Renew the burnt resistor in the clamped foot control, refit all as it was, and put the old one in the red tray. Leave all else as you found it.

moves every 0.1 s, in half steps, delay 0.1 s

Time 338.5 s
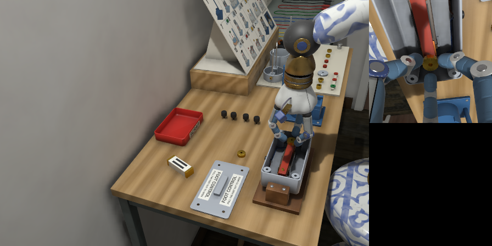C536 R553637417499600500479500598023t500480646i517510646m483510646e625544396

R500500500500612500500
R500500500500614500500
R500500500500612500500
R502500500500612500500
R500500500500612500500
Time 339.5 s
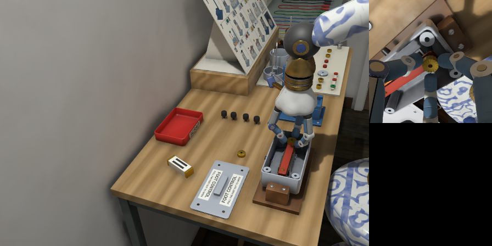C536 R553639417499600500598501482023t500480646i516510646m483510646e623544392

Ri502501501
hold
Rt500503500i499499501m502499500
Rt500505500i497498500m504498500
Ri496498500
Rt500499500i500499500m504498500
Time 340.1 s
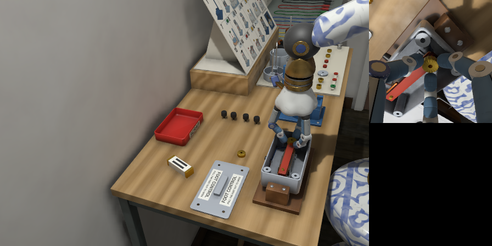C536 R553639417499600500598501480020t500482647i515509647m485509647e623544392

R500500500500496500500t500505497i494496497m505497497
R500502500500470500500t500511495i488492493m511493494
R500502500500438500500m510494494
R500500500500416500500t500509496i489493494
R500500500500402500500t500509496i488493494m511494494
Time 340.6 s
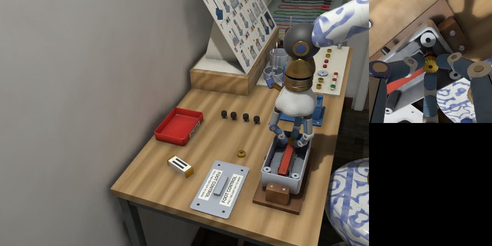C536 R553639417499600500599501512017t500483646i514508646m486508646e624544393

R500500500500396500500t500511495i487492493m512493493
R500500500500394500500t500512494i485491491m514492492
R500500500500396500500i485490491
R500500500500396500500t500512494
R500500500500396500500
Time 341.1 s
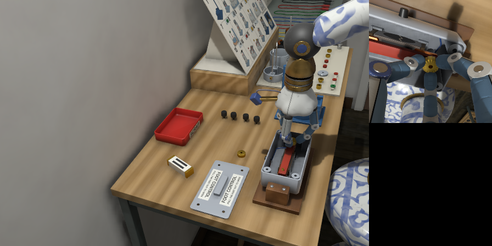C536 R553639417499600500545500589016t500484646i514509646m486508646e624544395

R500500500500394500500
R500502500500396498500
R500502500502394498500
R500500500500394500500
R500500500500396500500
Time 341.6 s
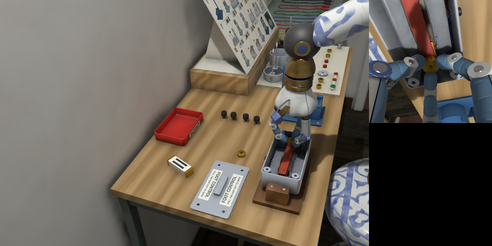C536 R553639417499600501448499586016t500484646i514509646m486508646e625544397

R500502500500396498500
R500500500500394498500
R500500500500396500500
R500500500500396500500
R500502500500394498500
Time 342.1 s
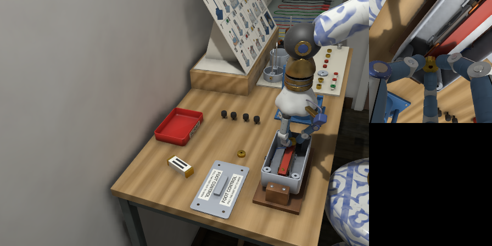C536 R553638417498600501400498504016t500484646i514508646m486508646e626544398

R500502500500396498500
R500500500500396500500
R500500500500396500500i486489491m515492491
R500502500500396498500
R500502500502396498500
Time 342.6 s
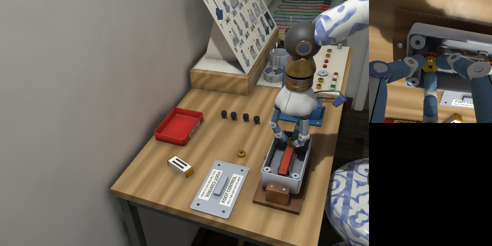C536 R553638417499600500443500418016t500484646i514508646m486508646e626544400

R500502500502394500500
R500500500500394500500
R500500500500396498500
R500502500500394498500
R500502500500394500500
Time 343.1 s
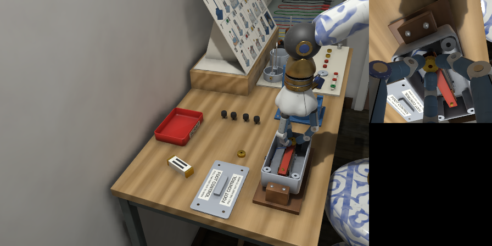C536 R553638417499600501538501408016t500484646i514507646m487508645e626544402

R500502502500396500500i485491491m514492492
R500502502500410500500
R500502500500426500500
R500500500500456500500
hold
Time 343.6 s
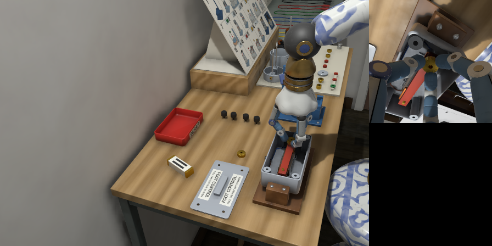C536 R553638417499600500594501465016t500484646i514508646m487508645e627544403

R500502502
hold
Rt500509496i489493494m510494494
Rt500503499i496498499m504498499
R500502500500506500500t500499500i501500500m500501500
R500498500500534500500t500499500i501500500m499500500
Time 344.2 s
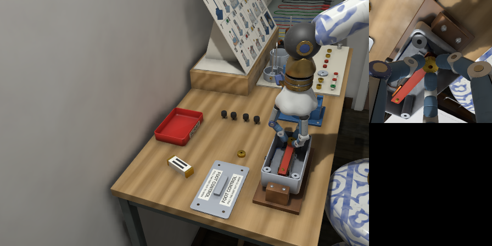C536 R553638417499600500594501467018t500483646i515508646m486509646e627544403

R500496500500566500500t500499499i501500499m499500499
R500494500500592500500
R500492500500608500500
R500496500500610502500i500501500
R500500500500612502500t500499501i501501501m499501501
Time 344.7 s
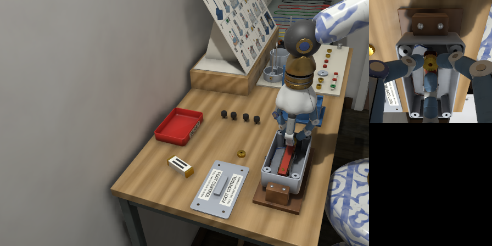C536 R553637417499600500537501407020t500482645i516508645m485509645e627544402

R500500500500612500500i501501501m498501501
R500500500500614500500t500499501i501501501m498501501
R500500500500612500500t500499500
R500500500500612500500t500499500
R500500500500612502500
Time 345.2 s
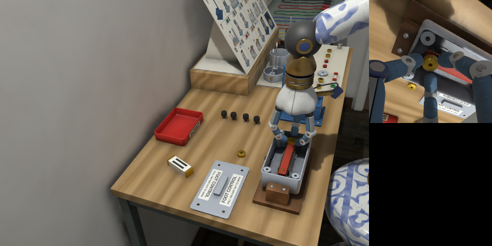C536 R553637417499600501436500423023t500480646i517510647m483510646e626544400

R500498500500612502500
R500498500498612502500
R500500500498612502500
R500500500500612500500
R500500500500612500500
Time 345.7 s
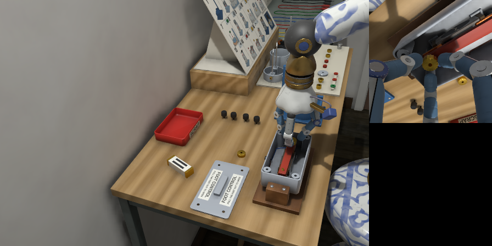C536 R553637417499600501402499519023t500480646i517510647m483510646e626544398

R500500500500612502500
R500500500500612502500
R500500500500612502500
R500500500500612500500
R502500500498612500500
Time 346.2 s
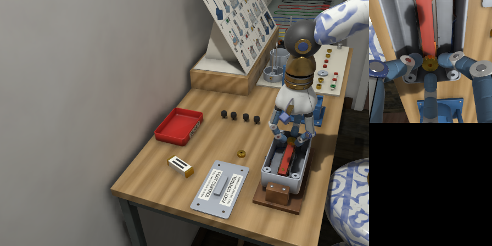C536 R553637417499600501469499595023t500480646i517510647m483510646e625544395

R500500500500614502500
R500500500500612502500
R500500500500612502500
R500500502500612500500
R500498500500610500500
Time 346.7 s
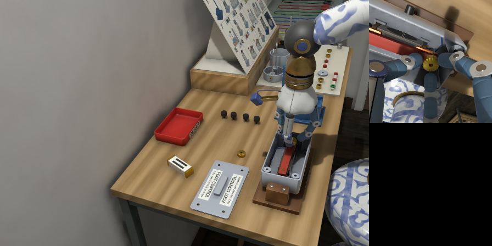C536 R553637417499600501570500572023t500480646i517510647m483510646e624544393

R500500500500610502500
R500502500502610502500
R500506500500600500500
R500506500500580500500
R500504500500546500500
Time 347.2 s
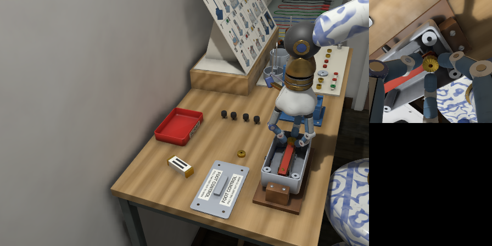C536 R553638417499600501599501485023t500480646i517510647m483510646e623544391

R500502500i501501500
hold
hold
Rt500502500i499499500m501499500
Rt500505500i497498500m503498500
hold
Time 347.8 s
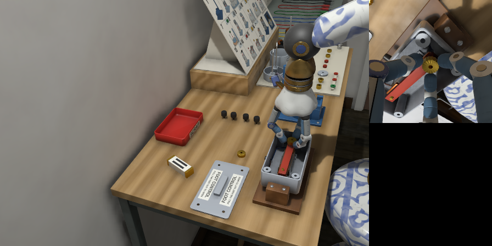C536 R553639417499600501598501479021t500482647i516509646m484509646e623544391

R500500500500496500500t500499500i501500500m503498500
R500500500500470500500t500503498i496497498m503498498
R500500500500438500500t500508496i490494495m509495495
R500500502500414500500t500510496i488493494m511495494
R500500502500402500500t500510496i488491493m512495494
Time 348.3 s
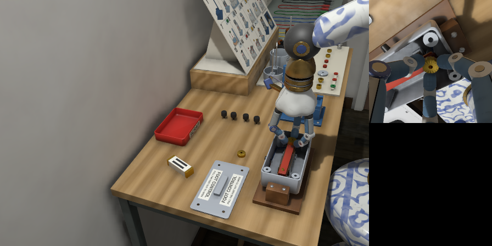C536 R553639417499600501598501520017t500484646i514510646m485507646e624544392

R500498500500396498500t500511495i488490492m514494493
R500498500500394498500t500512495i487489492m516494492
R500500500500396500500
R500500500500394500500
R500500502500394498500t500511494i487489492
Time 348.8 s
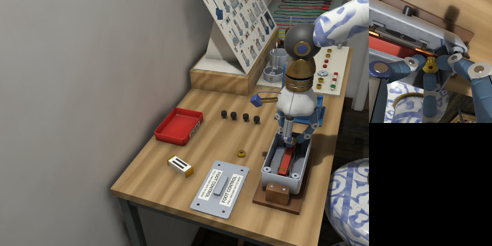C536 R553639417499600501536499593016t500484646i513509646m485507646e624544394

R500500502500396498500
R500500500500396498500
R500500500500394500500
R500500500500396500500
R500498500500396498500
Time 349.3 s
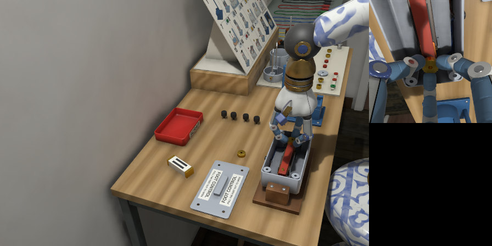C536 R553639417498600501441498581016t500484646i514509646m485507646e625544396

R500500502500394498500
R500500502500394498500
R500500500500396498500
R500500500500394498500
R500500500500394500500i487489492m516495492
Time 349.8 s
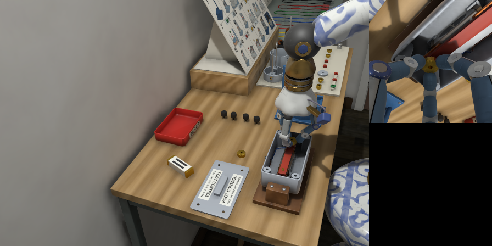C536 R553639417499600501400499493016t500484646i514509646m486507646e625544398

R500500500500396500500
R500500500500396498500
R500500500502396498500
R500500500500396498500
R500500500500396498500
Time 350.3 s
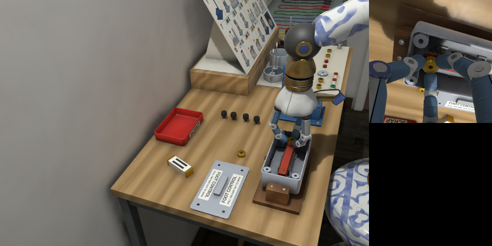C536 R553639417499600501451500413016t500484646i514508646m486508646e626544400

R500500500500394498500
R500498500500394500500
R500500500500394500500
R500500500500394498500
R500500502502396498500
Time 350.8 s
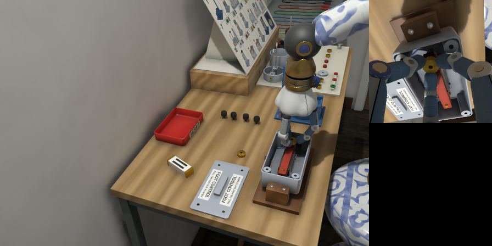C536 R553638417499600501548501412016t500484646i514508646m486508645e626544402

R500500502500396500500
R502500500500408500500
R500500502500426498500
R500500502500458498500
R500500502500486500500
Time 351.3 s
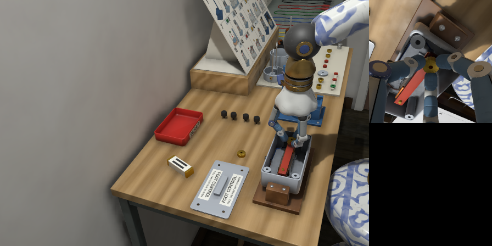C536 R553639417500600501595501468016t500484646i514508646m486509646e626544403

hold
hold
Rt500506498i493494496m508496496
R500500502500506500500t500499500i499500500m501500500
R500496500500534502500i501500500m499500500
R500494500500568502500t500499500i501500500m499501500
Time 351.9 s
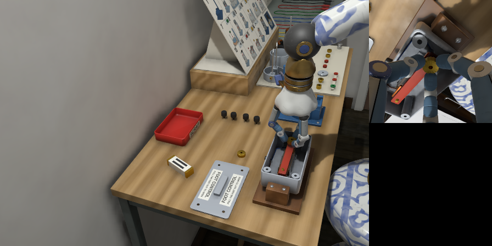C536 R553638417499600501594501465019t500483646i515509646m485509646e627544403

R500494500500592502500
R500494500500604500500
R500496500500612500500
R500498500500612502500t500499500i501501500
R500500500500612502500m499500500
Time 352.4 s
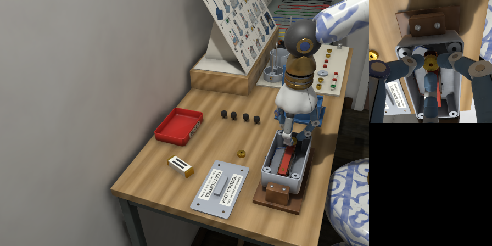C536 R552637417499600501527502404020t500482646i516509646m484510646e627544401

R500500500500612500500t500498500
R500500500500612500500i501501500
R500500500500612502500
R502500500500612502500m499500500
R500500500500612502500
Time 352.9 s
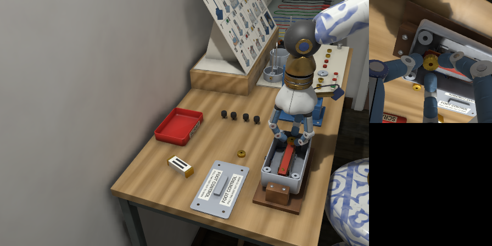C536 R553637417499600502429500430023t500480646i517510646m483510646e626544399

R500500500500612502500
R500500500500612502500
R500500500500612502500
R500498500500612502500
R500498500500612502500
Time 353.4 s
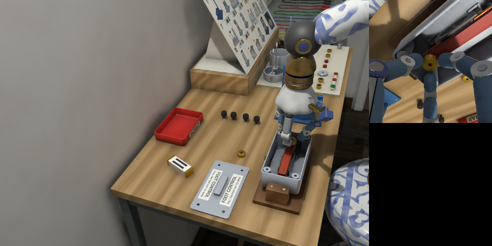C536 R553637417499600502404499529024t500480646i517510646m483510646e626544397

R500500500500612502500
R500500500500614502500
R500500500500612502500
R500500500500612502500
R500500500500612502500
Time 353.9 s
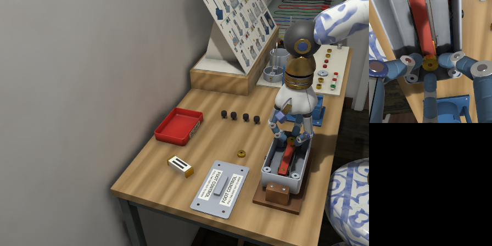C536 R553637417499600502479498598024t500480646i517510646m483510646e625544395

R500500500500610502500
R500500500500612502500
R500500500500614502500
R500500500500612502500
R502500500500612502500
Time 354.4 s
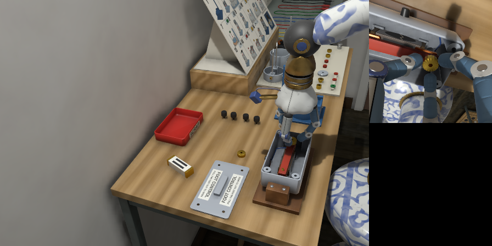C536 R552637417499600501576500565024t500480646i517510646m483510646e624544392

R502502502502610502500
R500504502502598500500
R498506500500580500500
R498504500500546502500
R500502500
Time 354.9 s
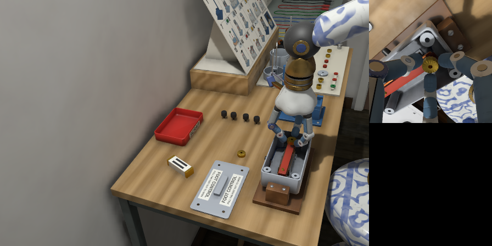C536 R552638418499600502599501483024t500480646i517510646m483510646e623544391

R500500500500502500500
R500500500i501500501
hold
Rt500502501i499499501m501500501
Rt500504500i496498500m503498500
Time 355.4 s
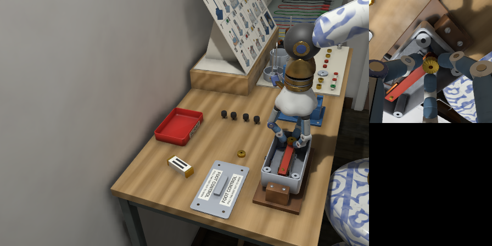C536 R553638417499600502598501480023t500481646i517510647m483510646e623544391

Rt500504500i495497500m504498500
Rt500504500m504498500
R500500500500494500500t500503499i496498498m504498498
R500500500500468500500t500506497i492495495m508496496
R500500500500440500500t500507496i490494494m509495495
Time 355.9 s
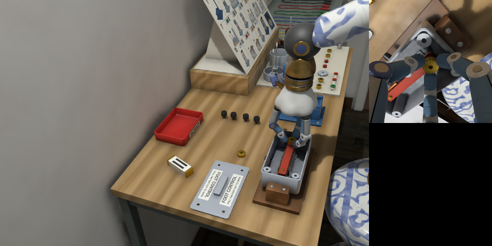C536 R553638418499600502600501491018t500483647i514509647m485508647e623544391

R500500500500416498500
R500500500500402498500i491494495
R500500500500396498500
R500498500500396498500
R500498500500394498500
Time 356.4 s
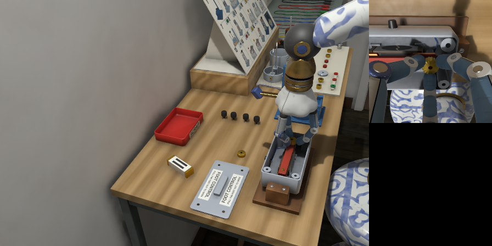C536 R552638417499600502569499573017t500484646i514508646m485508646e624544393

R500500500500396498500
R500500500500396498500
R500498502500396498500
R500500502500394498500
R500500500500396498500i492494496m510497496
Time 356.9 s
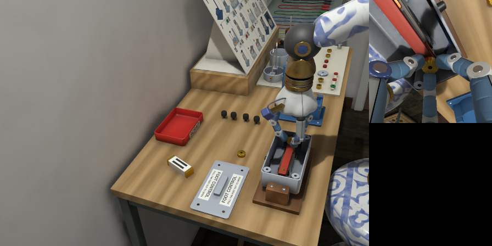C536 R552638417499600502475498597017t500483646i514508646m485507646e625544395

R500498500500396498500
R500500502500396498500
R500500502500396498500
R500500500500394498500
R500500500500396498500
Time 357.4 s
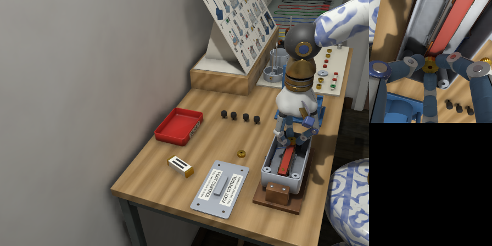C536 R553638417499600502405498532017t500483646i514508647m485508646e625544397

R500500502500396498500
R500500502501394496500
R500500500500394498500
R500500500500396498500
R500500502500396498500
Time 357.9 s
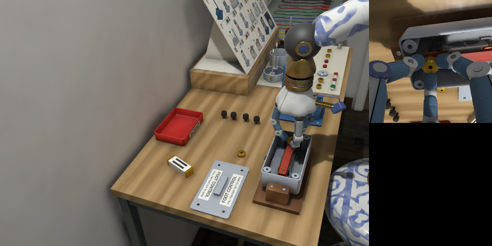C536 R553638417499600502422500438017t500483646i515507647m486508646e626544399

R500500500500394498500i491495495m507495496
R500500500500394498500
R500500500500396498500
R500500500500396498500
R500498500500396498500
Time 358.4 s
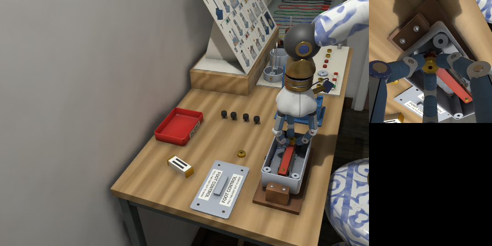C536 R553638417499600501511501401017t500483646i515508646m485508646e626544401

R500498500500396498500
R500500500500394500500
R500500502500398500500
R500500502502408498500
R500500500502426498500
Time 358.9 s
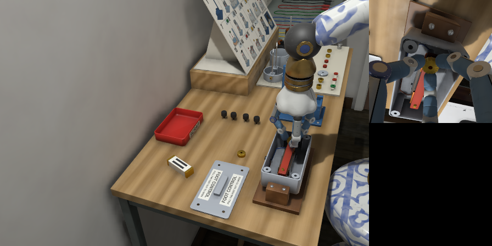C536 R553638418499600502588502452017t500484646i514508646m485508646e626544403

R500496500500458500500
R500492500498486500500
R500490500
R500486500
R500480500
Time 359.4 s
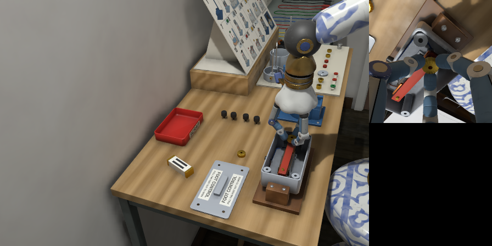C536 R553636418499600501595501470017t500484646i514508646m485508646e628544403

R500474500
R500476500
R500482500
R500490500
R500496500
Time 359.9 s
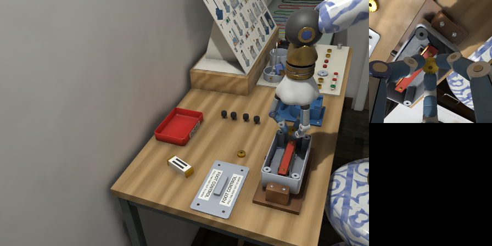C536 R553631417499600501595501469017t500484646i514508646m485508646e629544403

hold
hold
R491496514500520500500
R479494528500542500500
R467504546500564502500
R460516561500582502500
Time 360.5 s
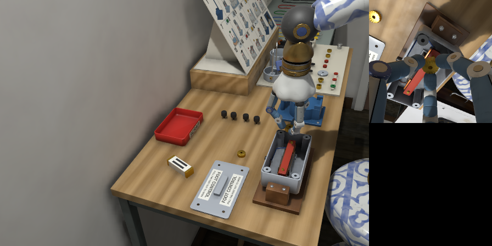C536 R550630422499600501586501450017t500484646i514508646m485508646e624543403

R456526566500590502500
R455532564500590502500
R457538562500592502500
R460544559500590500500i492495496m509495495
R466554552500590500500
